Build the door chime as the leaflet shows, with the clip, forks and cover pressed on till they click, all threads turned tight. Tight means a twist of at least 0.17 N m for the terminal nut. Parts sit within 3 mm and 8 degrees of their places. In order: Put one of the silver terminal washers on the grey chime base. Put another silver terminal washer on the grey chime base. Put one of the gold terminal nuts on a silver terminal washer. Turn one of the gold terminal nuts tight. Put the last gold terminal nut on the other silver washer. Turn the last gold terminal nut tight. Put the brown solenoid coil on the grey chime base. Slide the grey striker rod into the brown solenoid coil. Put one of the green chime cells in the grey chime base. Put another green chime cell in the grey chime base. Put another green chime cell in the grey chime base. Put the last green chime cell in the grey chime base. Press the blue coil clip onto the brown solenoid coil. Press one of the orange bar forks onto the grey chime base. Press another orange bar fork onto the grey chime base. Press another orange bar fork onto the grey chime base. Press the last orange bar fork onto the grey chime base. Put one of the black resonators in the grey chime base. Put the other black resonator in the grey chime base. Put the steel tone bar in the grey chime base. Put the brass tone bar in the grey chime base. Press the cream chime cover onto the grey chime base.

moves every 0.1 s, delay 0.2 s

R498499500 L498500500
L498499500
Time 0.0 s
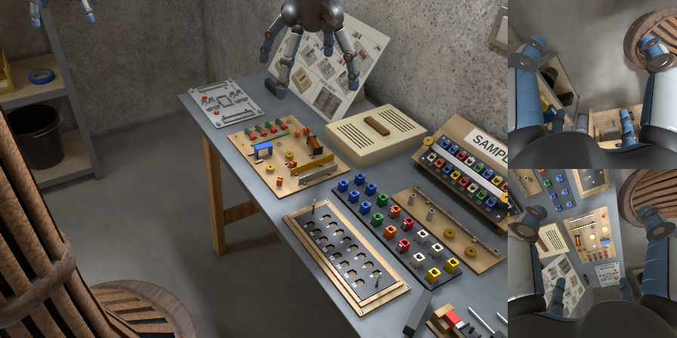C542 R527615462500600500416500554195t500390679i609500679m500609679r391500679e549515364 L352629584500600500584500446195t500610679i610500679m500390679r390500679e428548515

R499498499e501502502 Le501501500
Re500503501 Le501504501
Re501505501 L499499499e502506501
Re501506502 Le502507501
R498498500e500507501 Le502508502
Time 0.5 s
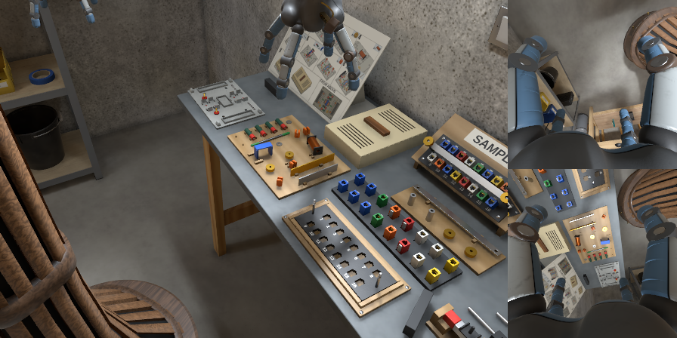C542 R527615462500600500416500554195t500390679i609500679m500609679r391500679e549516363 L352629584500600500584500446195t500610679i610500679m500390679r390500679e428549516

Re500508501 Le502509502
Re500509501 Le502510502
Re500509501 Le502510502
Re500509501 Le502510503
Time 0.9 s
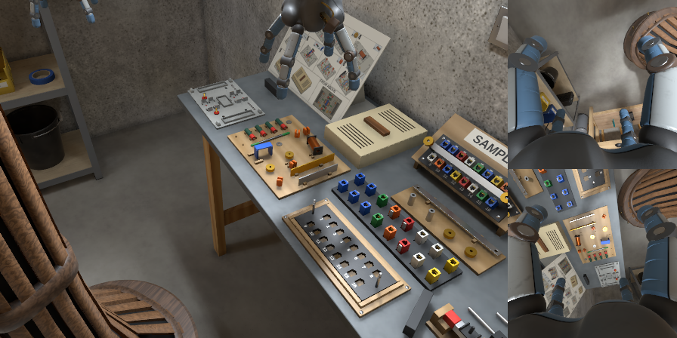C542 R528615462500600500416500554195t500390679i609500679m500609679r391500679e549519362 L352629584500600500584500446195t500610679i610500679m500390679r390500679e430554516

R498499500e500509501 Le501510503
Re500508502 L498500500e501509502
Re500507502 Le501508502
R499500499
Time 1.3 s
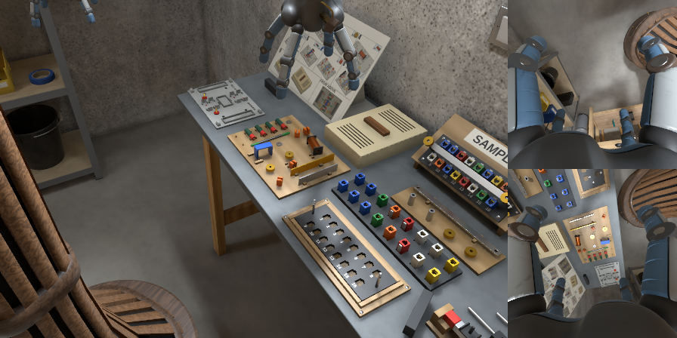C542 R527615462500600500416500554195t500390679i609500679m500609679r391500679e548522362 L352629584500600500584500445195t500610679i610500679m500390679r390500679e431557517

Re500506502 Le500505501
hold
hold
R498499500
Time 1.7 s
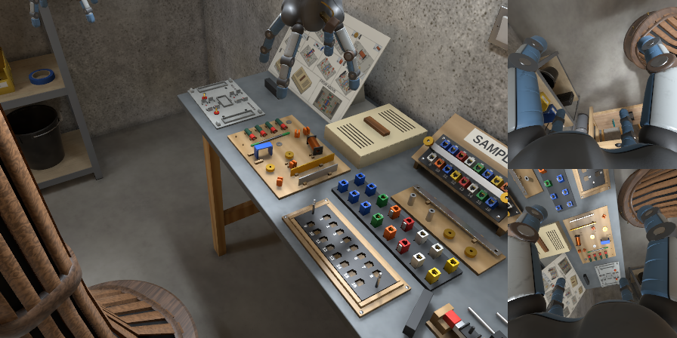C542 R528615462500600500416500554195t500390679i609500679m500609679r391500679e548524361 L352629584500600500584500446195t500610679i610500679m500390679r390500679e431559518

hold
hold
R497510501 L490500498500499500500
R495522503500499500500 L480500495500498500500
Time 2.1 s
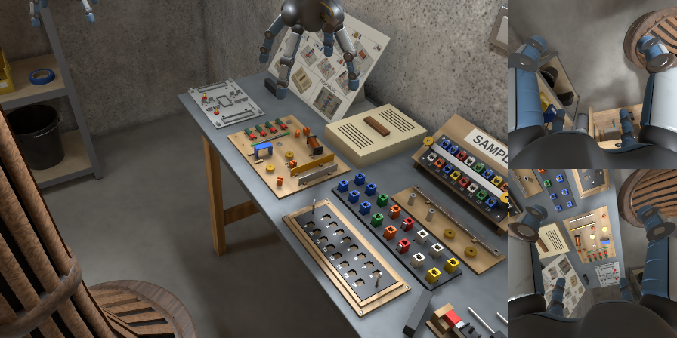C542 R527615462500600500416500554195t500390679i609500679m500609679r391500679e548524361 L352629584500600500584500446195t500610679i610500679m500390679r390500679e431560518

R493537507500493500500 L467499493500496499500
R492548509500486499500 L456498490500494499500
R491553510500482499500e504530522 L444498485500492500500e475502530
R491552509501482499500e503527521 L438497481500490500500e469501534
